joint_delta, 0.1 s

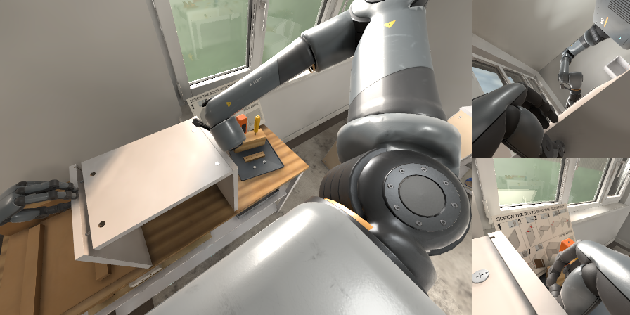R joints 104 74 -118 125 -136 67 -24, 519 -216 1046, 39 25 -89, 54 -84 1, 0, tips 15 42 106, 24 52 109, 6 44 69, -13 41 62. L joints 43 82 -76 86 7 78 54, 488 234 1106, 0 -78 -62, 0 62 -78, 28, tips 17 -25 124, 26 -69 124, 6 -70 124, -13 -41 67. Torso joints 768. Base. Head -33 54. Camera 112 -40 1519, 50 -32 -80, -54 -84 0

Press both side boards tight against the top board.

R500498500500500503501500t501500500i500500499m500500500r500500501 L500499503512500487501499t500500500i500500501m500501501r500500500 B500500500
